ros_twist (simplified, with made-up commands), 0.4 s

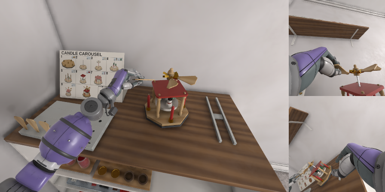R 437 -456 1020, 32 93 -18, 95 -33 1, 15, tips 15 26 125, 15 68 126, 7 43 74, -10 41 66. L 650 106 1049, 67 -67 -32, -49 -8 -87, 0, tips 15 -38 125, 24 -53 126, 7 -53 126, -10 -42 57. Base. Head 9 36. Camera 177 13 1315, 80 12 -59, 15 -99 0

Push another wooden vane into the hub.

right_twist: {linear: {x: 0.000, y: 0.000, z: 0.000}, angular: {x: 0.00, y: 0.00, z: 0.00}}
right_gripper: {position: 0.015}
right_thumb: {thumb_x: 0.000, thumb_y: 0.000, thumb_z: 0.000}
right_index: {index_x: 0.000, index_y: 0.000, index_z: 0.000}
right_middle: {middle_x: 0.000, middle_y: 0.000, middle_z: 0.000}
right_ring: {ring_x: 0.000, ring_y: 0.000, ring_z: 0.000}
left_twist: {linear: {x: 0.040, y: -0.071, z: 0.010}, angular: {x: -0.03, y: 0.00, z: 0.01}}
left_gripper: {position: 0.001}
left_thumb: {thumb_x: 0.000, thumb_y: 0.000, thumb_z: 0.000}
left_index: {index_x: 0.000, index_y: 0.000, index_z: 0.000}
left_middle: {middle_x: 0.000, middle_y: 0.000, middle_z: 0.000}
left_ring: {ring_x: 0.000, ring_y: 0.000, ring_z: 0.000}
cmd_vel: {linear: {x: 0.000, y: 0.000}, angular: {z: 0.000}}
head: {pan: 0.00, tilt: 0.00}
